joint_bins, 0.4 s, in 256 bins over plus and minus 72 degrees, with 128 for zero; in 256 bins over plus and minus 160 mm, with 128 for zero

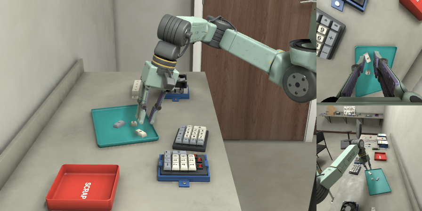R joints 43 102 -71 119 -86 90 -40, 670 156 69, 29 12 -95, 83 46 31, 22. Torso joints 573. Base. Camera 467 1071 498, 17 -91 -39, -98 -18 -1

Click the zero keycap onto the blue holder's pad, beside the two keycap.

116 127 118 101 143 143 81 47 128 128 128 128
